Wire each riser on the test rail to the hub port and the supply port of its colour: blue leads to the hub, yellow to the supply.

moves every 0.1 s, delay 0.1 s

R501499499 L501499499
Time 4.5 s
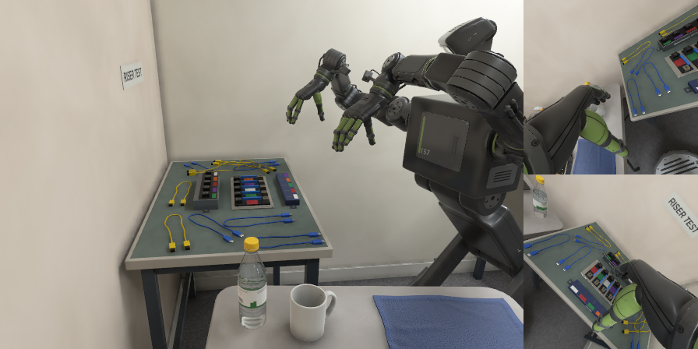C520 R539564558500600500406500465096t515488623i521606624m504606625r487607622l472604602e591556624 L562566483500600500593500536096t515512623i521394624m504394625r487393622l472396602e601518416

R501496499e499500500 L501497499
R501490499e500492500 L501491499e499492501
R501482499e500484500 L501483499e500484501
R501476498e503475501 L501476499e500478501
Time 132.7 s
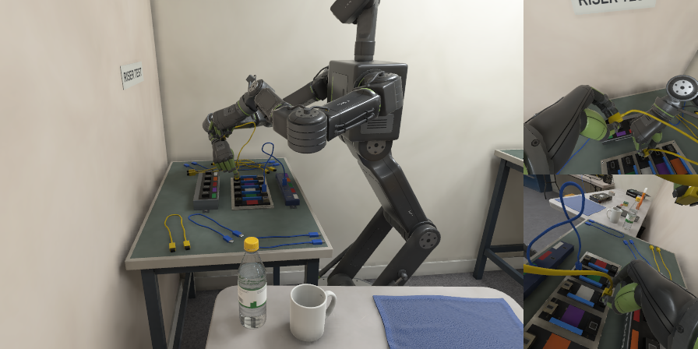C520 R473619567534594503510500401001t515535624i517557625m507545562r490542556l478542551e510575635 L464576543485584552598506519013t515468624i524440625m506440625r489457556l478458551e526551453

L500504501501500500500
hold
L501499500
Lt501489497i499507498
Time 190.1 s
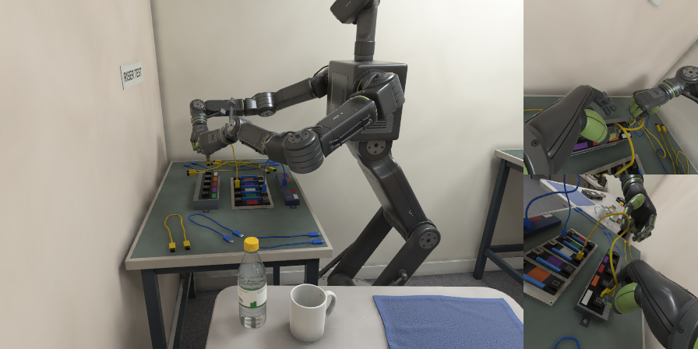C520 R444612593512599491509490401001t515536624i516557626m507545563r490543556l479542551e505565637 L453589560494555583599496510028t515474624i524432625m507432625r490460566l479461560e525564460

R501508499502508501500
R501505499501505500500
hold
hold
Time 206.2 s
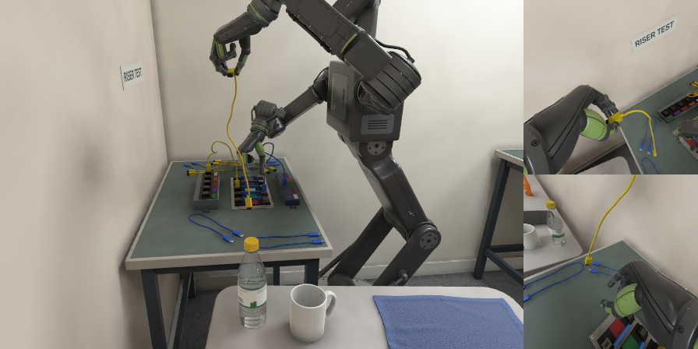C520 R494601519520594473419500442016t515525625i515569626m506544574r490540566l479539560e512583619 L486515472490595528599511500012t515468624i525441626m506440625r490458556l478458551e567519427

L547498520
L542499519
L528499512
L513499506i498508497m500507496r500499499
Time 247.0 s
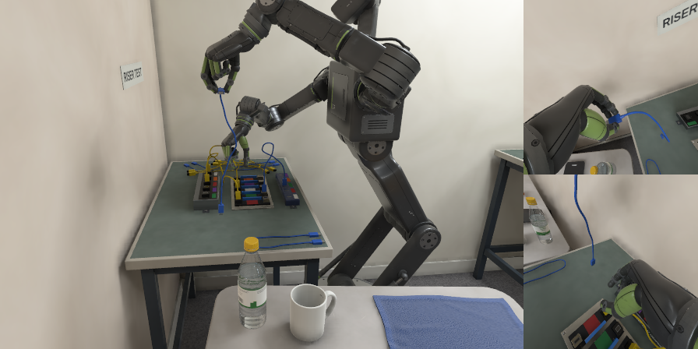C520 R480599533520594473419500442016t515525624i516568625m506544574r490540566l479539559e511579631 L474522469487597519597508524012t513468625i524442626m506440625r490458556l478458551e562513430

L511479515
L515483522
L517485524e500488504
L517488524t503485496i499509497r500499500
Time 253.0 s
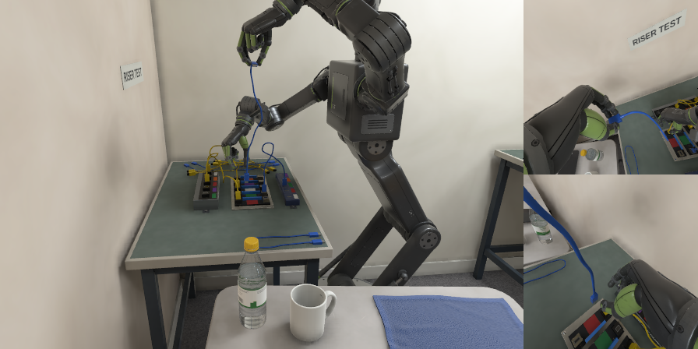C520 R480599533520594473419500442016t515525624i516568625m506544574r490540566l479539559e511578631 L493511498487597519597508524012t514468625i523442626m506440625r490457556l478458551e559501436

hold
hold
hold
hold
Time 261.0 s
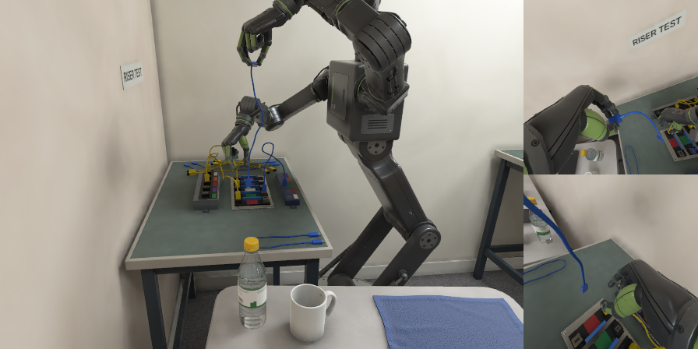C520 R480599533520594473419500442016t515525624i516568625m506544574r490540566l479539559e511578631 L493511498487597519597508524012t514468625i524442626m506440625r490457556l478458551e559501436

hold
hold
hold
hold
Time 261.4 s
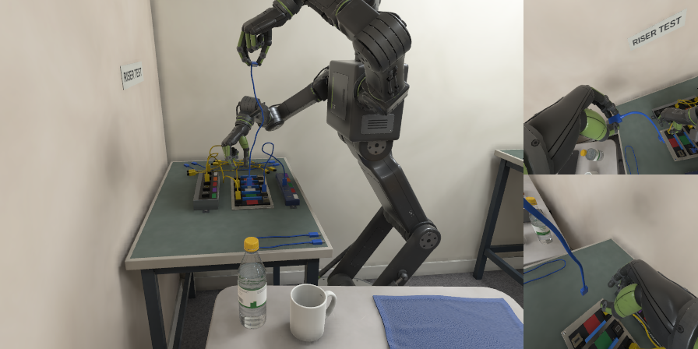C520 R480599533520594473419500442016t515525624i516568625m506544574r490540566l479539559e511578631 L493511498487597519597508524012t514468625i524442626m506440625r490457556l478458551e559501436

hold
hold
hold
hold
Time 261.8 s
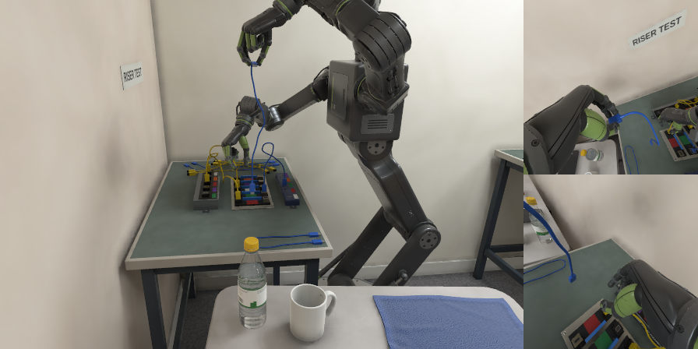C520 R480599533520594473419500442016t515525624i516568625m506544574r490540566l479539559e511578631 L493511498487597519597508524012t514468625i524442626m506440625r490457556l478458551e559501436

hold
hold
hold
hold
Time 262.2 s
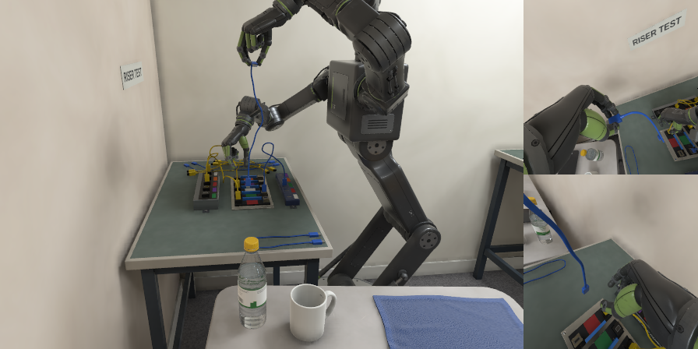C520 R480599533520594473419500442016t515525624i516568625m506544574r490540566l479539559e511578631 L493511498487597519597508524012t514468625i524442626m506440625r490457556l478458551e559501436

hold
hold
Lt503485496i498510496m500506498
hold
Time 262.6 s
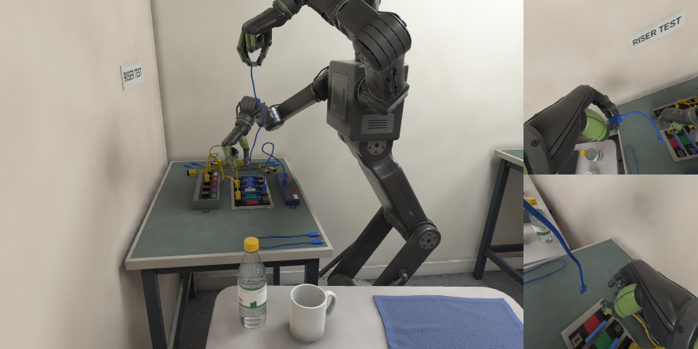C520 R480599533520594473419500442016t515525624i516568625m506544574r490540566l479539559e511578631 L493511498487597519597508524012t514468625i524442626m506440625r490457556l478458551e559501436

hold
hold
hold
hold
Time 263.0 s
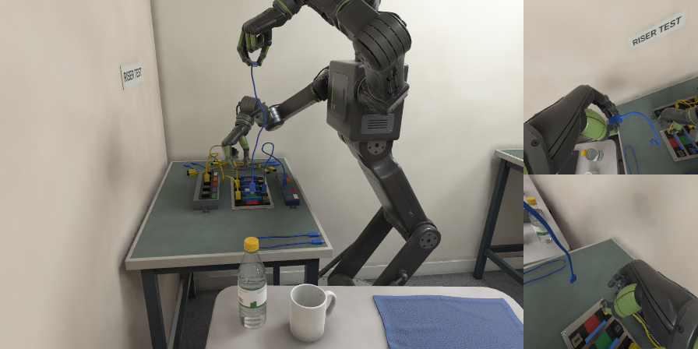C520 R480599533520594473419500442016t515525624i516568625m506544574r490540566l479539559e511578631 L493511498487597519597508524012t514469625i524443625m507441625r490457556l478458551e559501436

hold
hold
hold
hold
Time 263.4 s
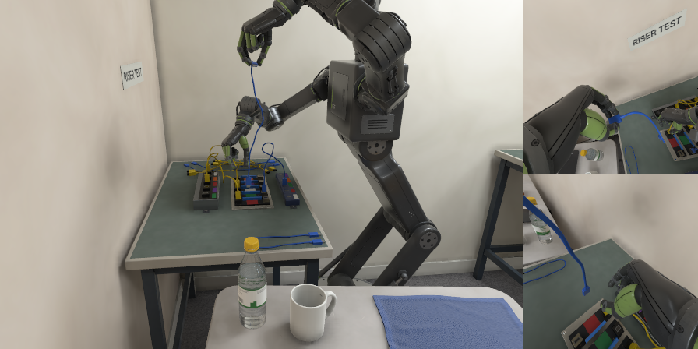C520 R480599533520594473419500442016t515525624i516568625m506544574r490540566l479539559e511578631 L493511498487597519597508524012t514469625i524443625m507441625r490457556l478458551e559501436

hold
hold
hold
hold
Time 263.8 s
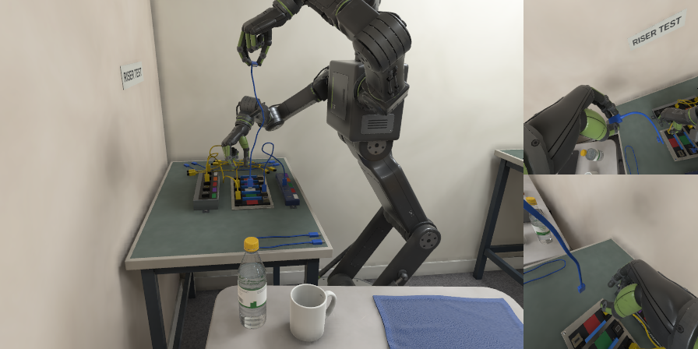C520 R480599533520594473419500442016t515525624i516568625m506544574r490540566l479539559e511578631 L493511498487597519597508524012t514469625i524443625m507441625r490457556l478458551e559501436

hold
hold
hold
hold
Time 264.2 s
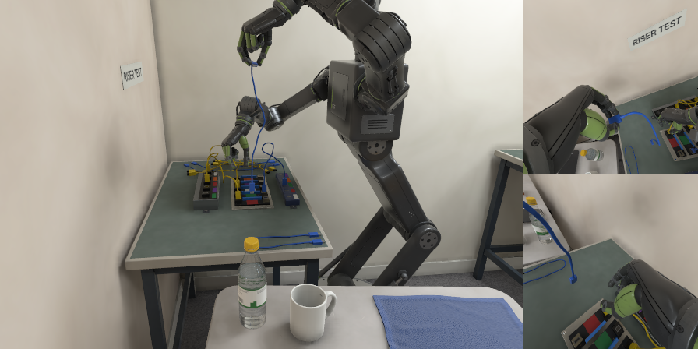C520 R480599533520594473419500442016t515525624i516568625m506544574r490540566l479539559e511578631 L493511498487597519597508524012t514469625i524443625m507441625r490457556l478458551e559501436

hold
hold
hold
Lt504484496i498508498
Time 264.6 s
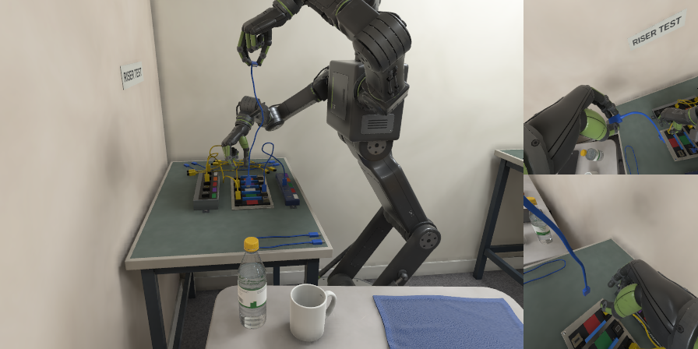C520 R480599533520594473419500442016t515525624i516568625m506544574r490540566l479539559e511578631 L493511498487597519597508524012t514469625i524443625m507441625r490457556l478458551e559501436

hold
hold
Lt502485495i498510496
hold
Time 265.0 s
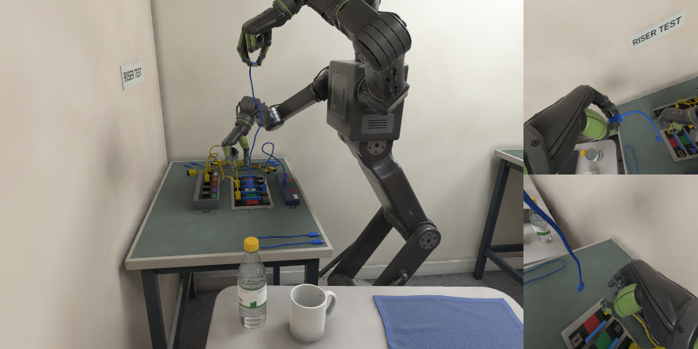C520 R480599533520594473419500442016t515525624i516568625m506544574r490540566l479539559e511578631 L493511498487597519597508524012t515468625i524442626m507441625r490457556l478458551e559501436

hold
hold
hold
hold
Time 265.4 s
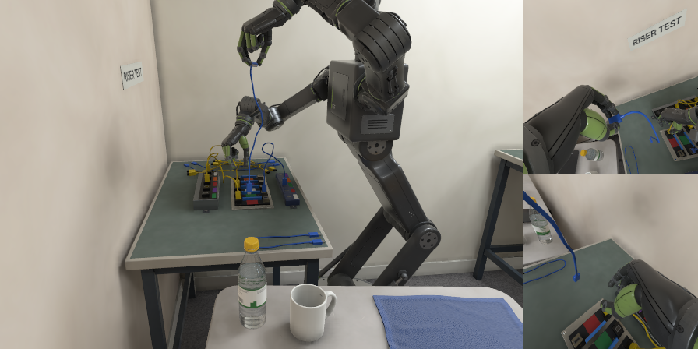C520 R480599533520594473419500442016t515525624i516568625m506544574r490540566l479539559e511578631 L493511498487597519597508524012t515469625i524442626m507441625r490457556l478458551e559501436

hold
hold
hold
hold
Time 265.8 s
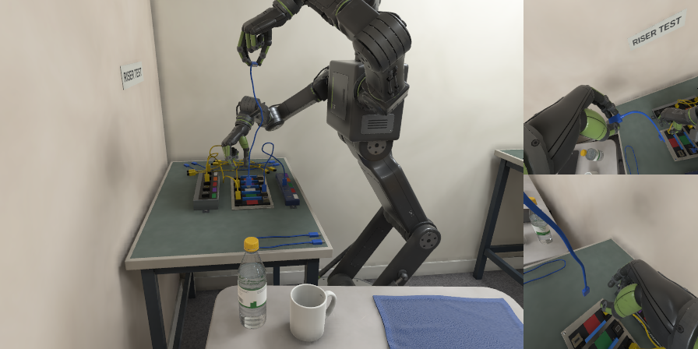C520 R480599533520594473419500442016t515525624i516568625m506544574r490540566l479539559e511578631 L493511498487597519597508524012t515469625i524442626m507441625r490457556l478458551e559501436

hold
hold
hold
hold
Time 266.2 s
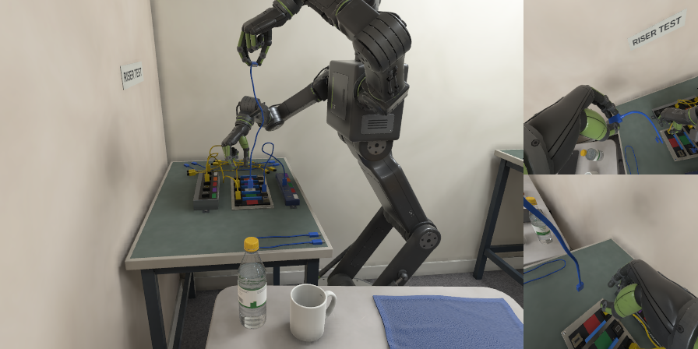C520 R480599533520594473419500442016t515525624i516568625m506544574r490540566l479539559e511578631 L493511498487597519597508524012t515469625i524442626m507441625r490457556l478458551e559501436

hold
hold
hold
Lt501485496i499509497
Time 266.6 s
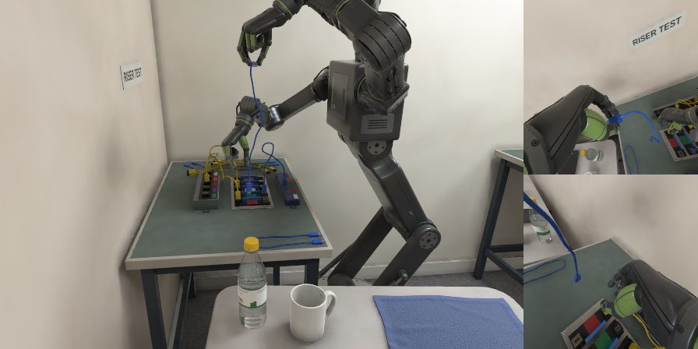C520 R480599533520594473419500442016t515525624i516568625m506544574r490540566l479539559e511578631 L493511498487597519597508524012t515469625i524442626m507441625r490457556l478458551e559501436

hold
hold
hold
hold
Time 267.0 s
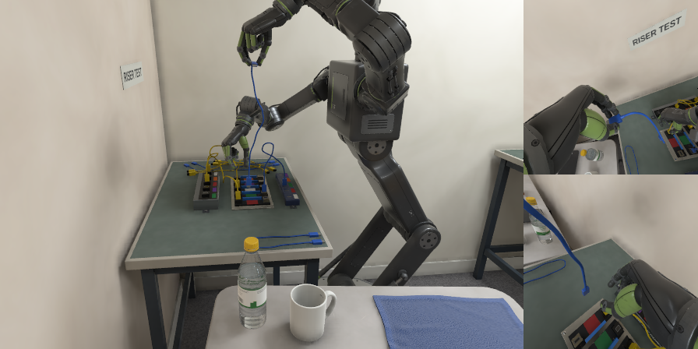C520 R480599533520594473419500442016t515525624i516568625m506544574r490540566l479539559e511578631 L493511498487597519597508524012t514469625i525443626m507441625r490457556l478458551e559501436

hold
hold
hold
hold
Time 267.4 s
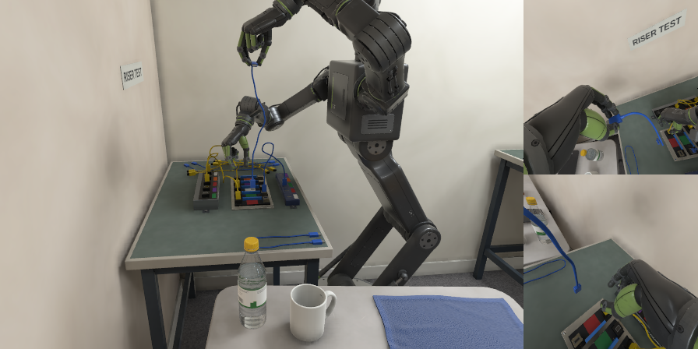C520 R480599533520594473419500442016t515525624i516568625m506544574r490540566l479539559e511578631 L493511498487597519597508524012t514469625i525443626m507441625r490457556l478458551e559501436

hold
hold
hold
Lt503485496m499506497
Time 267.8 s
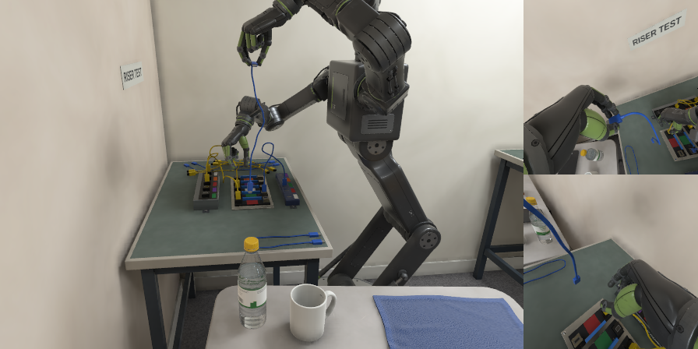C520 R480599533520594473419500442016t515525624i516568625m506544574r490540566l479539559e511578631 L493511498487597519597508524012t514469625i525443626m507441625r490457556l478458551e559501436

hold
hold
hold
hold
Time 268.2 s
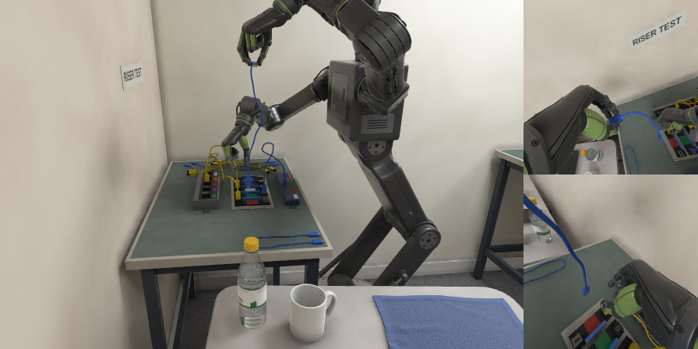C520 R480599533520594473419500442016t515525624i516568625m506544574r490540566l479539559e511578631 L493511498487597519597508524012t514469625i525443626m506441625r490457556l478458551e559501436

hold
hold
hold
hold
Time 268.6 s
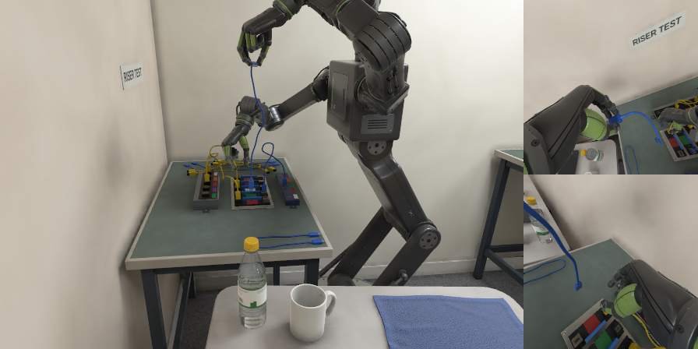C520 R480599533520594473419500442016t515525624i516568625m506544574r490540566l479539559e511578631 L493511498487597519597508524012t514469625i525443626m506441625r490457556l478458551e559501436

hold
hold
hold
hold
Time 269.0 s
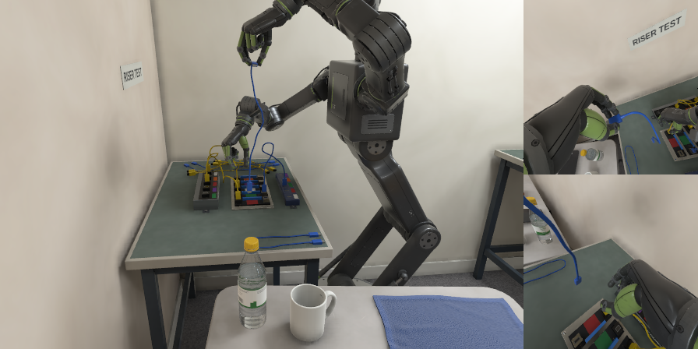C520 R480599533520594473419500442016t515525624i516568625m506544574r490540566l479539559e511578631 L493511498487597519597508524012t514469625i525443626m506441625r490457556l478458551e559501436

hold
hold
hold
hold
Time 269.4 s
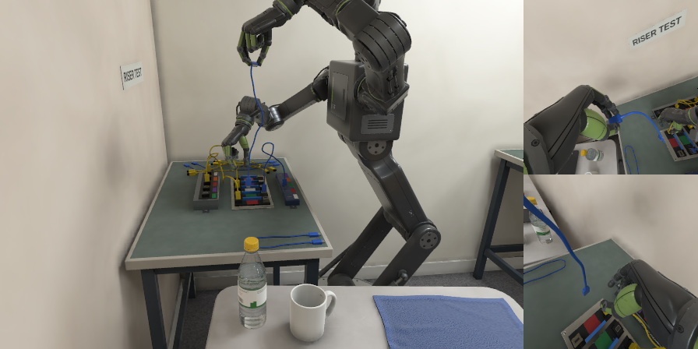C520 R480599533520594473419500442016t515525624i516568625m506544574r490540566l479539559e511578631 L493511498487597519597508524012t514469625i525443626m506441625r490457556l478458551e559501436

hold
hold
hold
hold
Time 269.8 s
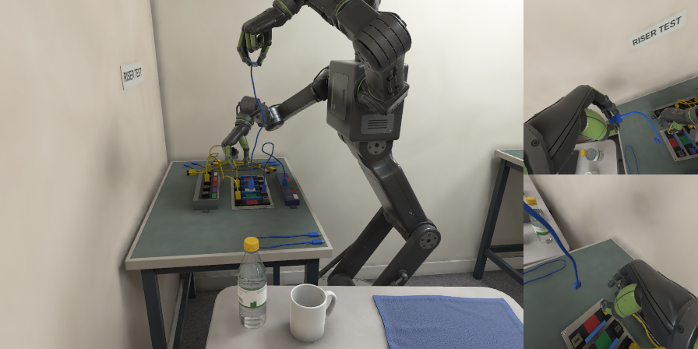C520 R480599533520594473419500442016t515525624i516568625m506544574r490540566l479539559e511578631 L493511498487597519597508524012t514469625i525443626m506441625r490457556l478458551e559501436

hold
hold
hold
Lm500505499
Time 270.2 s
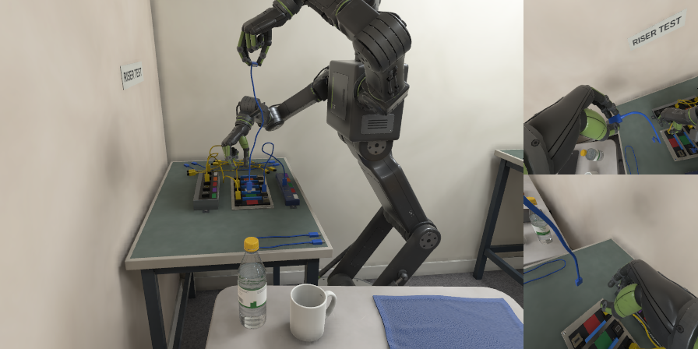C520 R480599533520594473419500442016t515525624i516568625m506544574r490540566l479539559e511578631 L493511498487597519597508524012t514469625i525443626m506441625r490457556l478458551e559501436

hold
hold
hold
hold
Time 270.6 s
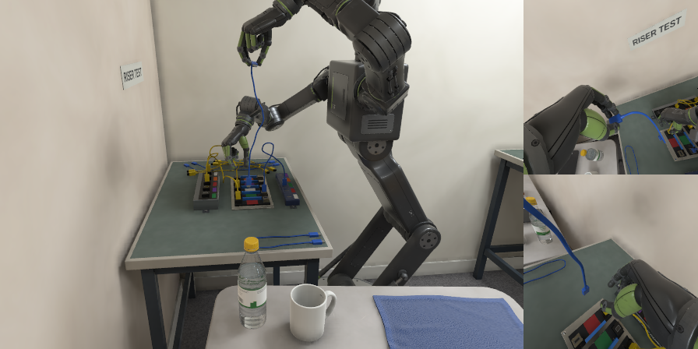C520 R480599533520594473419500442016t515525624i516568625m506544574r490540566l479539559e511578631 L493511498487597519597508524012t514469625i525443626m507441626r490457556l478458551e559501436

hold
hold
hold
hold
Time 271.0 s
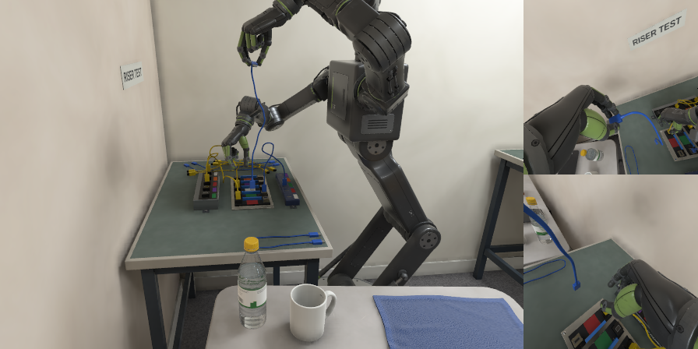C520 R480599533520594473419500442016t515525624i516568625m506544574r490540566l479539559e511578631 L493511498487597519597508524012t514469625i525443626m507441626r490457556l478458551e559501436

hold
hold
Lm499506497
hold
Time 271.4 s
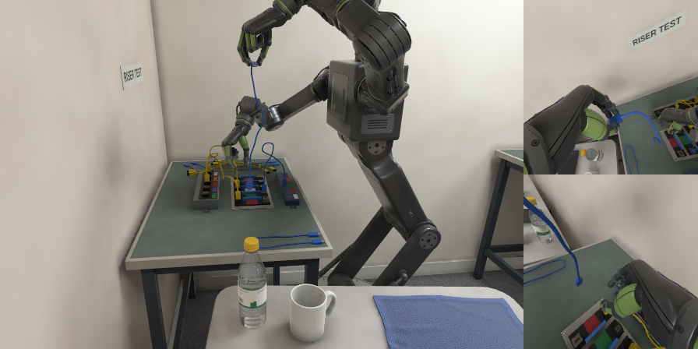C520 R480599533520594473419500442016t515525624i516568625m506544574r490540566l479539559e511578631 L493511498487597519597508524012t514469625i525443626m507441626r490457556l478458551e559501436

hold
hold
hold
hold
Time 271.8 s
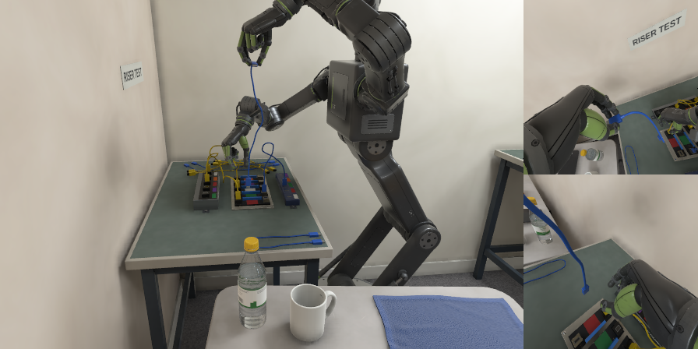C520 R480599533520594473419500442016t515525624i516568625m506544574r490540566l479539559e511578631 L493511498487597519597508524012t514469625i525443626m506441625r490457556l478458551e559501436

hold
hold
hold
hold
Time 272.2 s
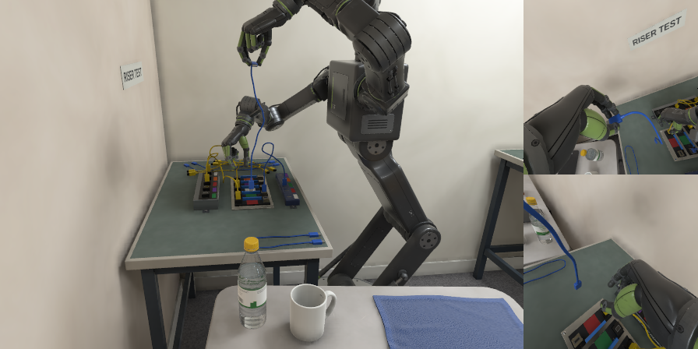C520 R480599533520594473419500442016t515525624i516568625m506544574r490540566l479539559e511578631 L493511498487597519597508524012t514469625i525443626m506441625r490457556l478458551e559501436

hold
hold
hold
hold
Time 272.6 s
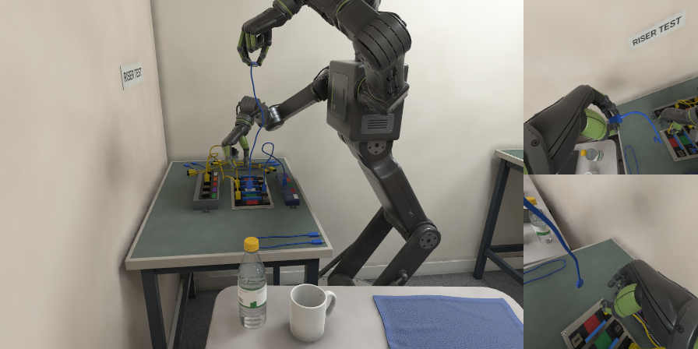C520 R480599533520594473419500442016t515525624i516568625m506544574r490540566l479539559e511578631 L493511498487597519597508524012t514469625i525443626m506441625r490457556l478458551e559501436

hold
hold
hold
hold
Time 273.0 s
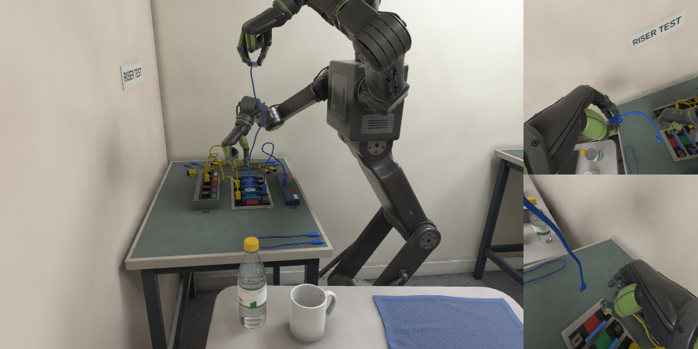C520 R480599533520594473419500442016t515525624i516568625m506544574r490540566l479539559e511578631 L493511498487597519597508524012t514469625i525443626m506441625r490457556l478458551e559501436

hold
hold
hold
hold
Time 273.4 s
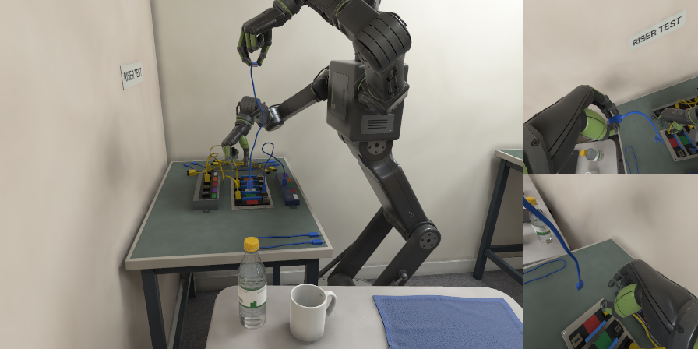C520 R480599533520594473419500442016t515525624i516568625m506544574r490540566l479539559e511578631 L493511498487597519597508524012t514469625i525443626m506441625r490457556l478458551e559501436

hold
R500494499504493500500
R499489497509486501500
R496486492511479501500
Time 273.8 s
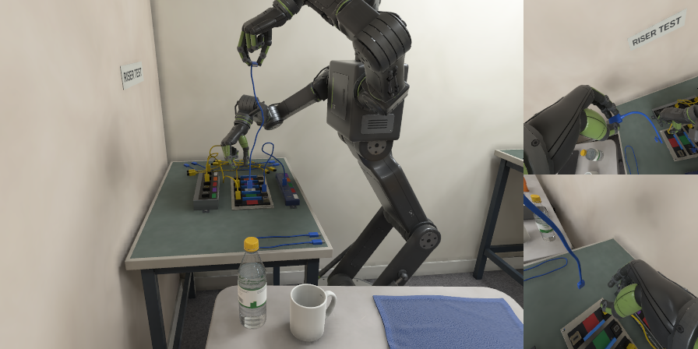C520 R479597532521596481425504434016t515525624i516568625m506544574r490540566l479539559e508575628 L493511498487597519597508524012t514469625i525443626m506441625r490457556l478458551e559501436

R493489487511474500500 L501499501
R491495485508471498500
R491502485505470497500
R494508486501469497500
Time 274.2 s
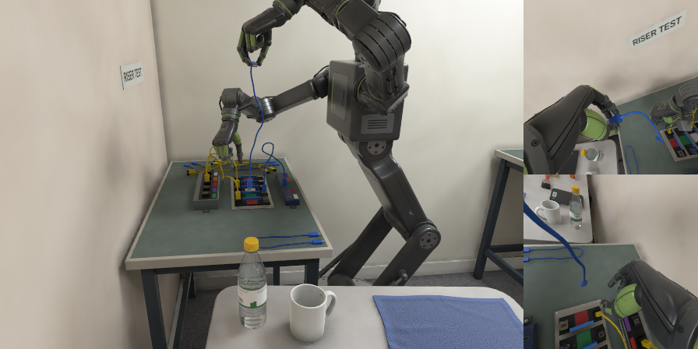C520 R475595527527596504458516411016t515525624i516568625m506544574r490540566l479539559e501565615 L493511497487597519597508524012t514469625i525443626m506441625r490457556l478458551e559501436

R497512489497468498500
R500513492493469498500
R502513494491471497500
R503511496491476497500
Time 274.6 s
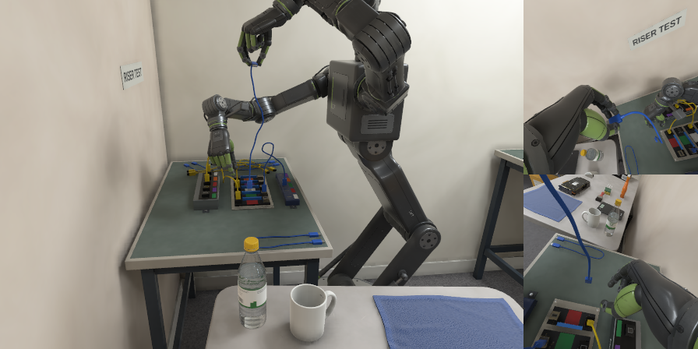C520 R475601523529595510502510401016t515525624i516568625m506544574r490540566l479539559e501565602 L493511498487597519597508524012t514469625i525443626m506441625r490457556l478458551e559501436

R504508498492482498500
R506507500494488499500
R506507501496494500500
R505505501498497500500
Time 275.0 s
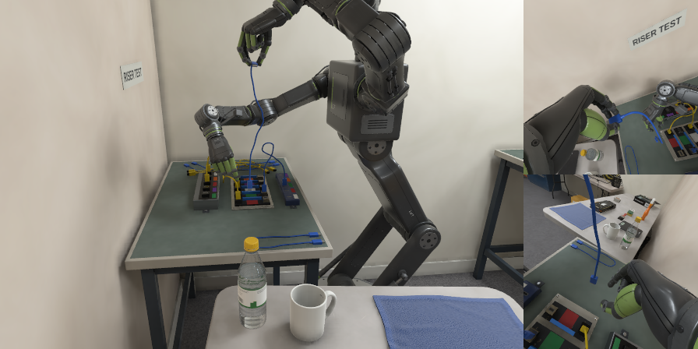C520 R477605522529595508522501402016t515525624i516568625m506544574r490540566l479539559e502566598 L493511498487597519597508524012t514469625i525443626m506441625r490457556l478458551e559501436

hold
hold
hold
R508501492501500501500
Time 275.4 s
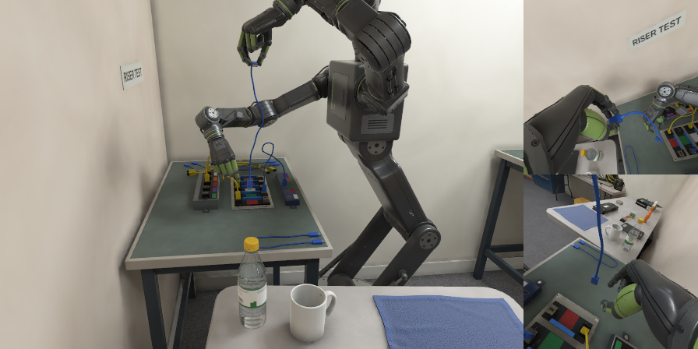C520 R477605522529595508523501403016t515525624i516568625m506544574r490540566l479539559e503567598 L493511498487597519597508524012t514469625i525443626m506441625r490457556l478458551e559501436

R516503485501499501500e500498493
R521504489501499501500e499499502
R521503499501499501500e499503510 Le502498501
R518502504 Li497510497m500505498
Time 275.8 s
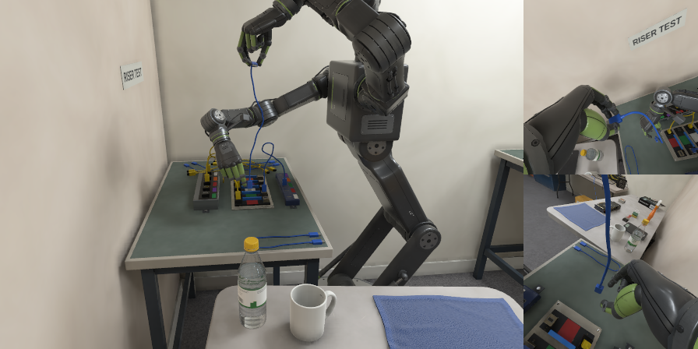C520 R485607517528596510524503403016t515525624i516568625m506544574r490540566l479539559e503567599 L493511497487597519597508524012t514469625i525443626m506441625r490457556l478458551e559500436

R514501505
hold
R503499501
hold
